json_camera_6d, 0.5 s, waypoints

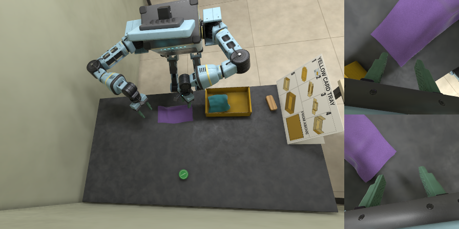R -169 -15 1288, 40 63 66, -60 73 -33, 64. L 92 -74 1263, 10 52 85, -56 -68 48, 53. Base. Camera 2036, -21 -35 -91
{"right": {"position": [-0.169, -0.015, 1.288], "rotation": [0.696, 0.260, -0.670, -0.595, 0.731, -0.335], "gripper": 0.064}, "left": {"position": [0.092, -0.074, 1.263], "rotation": [-0.823, 0.523, -0.221, -0.559, -0.678, 0.477], "gripper": 0.053}, "base": [0.000, 0.000, 0.000]}

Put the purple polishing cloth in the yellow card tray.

{"right": {"position": [-0.190, 0.028, 1.270], "rotation": [0.428, 0.487, -0.762, -0.840, 0.525, -0.137], "gripper": 0.072}, "left": {"position": [0.058, -0.056, 1.268], "rotation": [-0.502, 0.800, -0.328, -0.848, -0.382, 0.367], "gripper": 0.056}, "base": [0.000, 0.000, 0.000]}
